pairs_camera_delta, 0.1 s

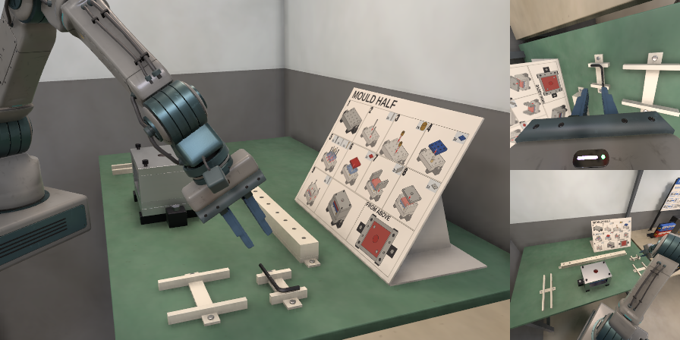R 1 97 747, 49 78 39, -82 57 -11, 24. Base. Camera 1263, -3 -96 -29

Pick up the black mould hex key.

position x=+3 y=+39 z=+11 rotation rx=-0.1 ry=+0.0 rz=-0.7 | base forward=+0 left=+0 turn_left=+0.0
